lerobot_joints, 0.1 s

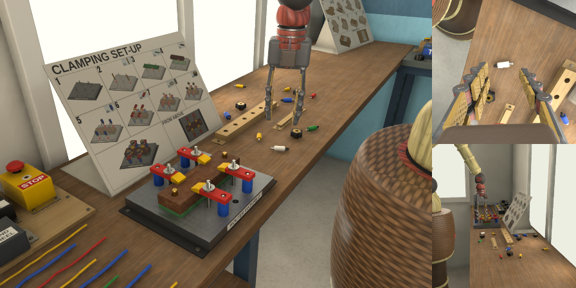R joints 9 -6 40 116 1 30 -130, 406 -58 114, 1 1 -100, 87 49 1, 50. Torso joints 263. Base. Camera 7 630 460, 59 -65 -49, -75 -67 -1
{"j1.pos": 9.5, "j2.pos": -6.3, "j3.pos": 39.9, "j4.pos": 116.5, "j5.pos": 1.5, "j6.pos": 29.5, "j7.pos": -130.3, "grip.pos": 38, "t1.pos": 262.9, "forward.pos": 0.0, "left.pos": 0.0, "turn_left.pos": 0.0}

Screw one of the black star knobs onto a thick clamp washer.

{"j1.pos": 17.6, "j2.pos": -3.3, "j3.pos": 40.2, "j4.pos": 113.7, "j5.pos": -0.1, "j6.pos": 28.6, "j7.pos": -141.6, "grip.pos": 38, "t1.pos": 262.8, "forward.pos": 0.1, "left.pos": 0.0, "turn_left.pos": 0.0}
